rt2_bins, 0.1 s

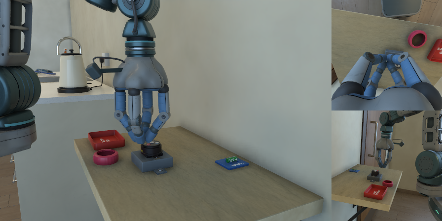R 426 -192 86, 1 0 -100, 77 64 0, 4, tips 0 -12 158, 12 0 158, 0 11 158, -12 0 158. Base. Camera 127 -651 250, 60 77 -21, 79 -62 0

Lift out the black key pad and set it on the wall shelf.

0 129 129 128 128 128 128 232 128 116 128 140 128 128 128 141 128 117 128 128 128 128 128
